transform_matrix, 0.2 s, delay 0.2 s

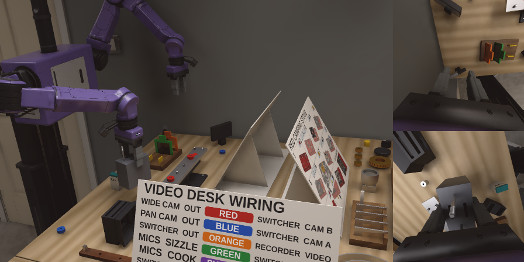R 487 -190 169, -1 0 -100, -95 32 1, 58. L 430 339 252, 0 0 -100, -29 -96 0, 39. Base. Camera 1196 -1230 755, -38 85 -37, 92 38 -8
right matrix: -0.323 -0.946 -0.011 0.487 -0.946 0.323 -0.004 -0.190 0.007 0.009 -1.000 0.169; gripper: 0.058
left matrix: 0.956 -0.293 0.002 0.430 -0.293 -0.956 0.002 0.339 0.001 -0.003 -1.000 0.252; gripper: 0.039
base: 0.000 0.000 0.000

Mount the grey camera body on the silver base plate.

right matrix: -0.115 -0.993 0.005 0.555 -0.993 0.115 0.000 -0.098 -0.001 -0.005 -1.000 0.193; gripper: 0.048
left matrix: 0.956 -0.293 0.002 0.430 -0.293 -0.956 0.000 0.340 0.002 -0.001 -1.000 0.252
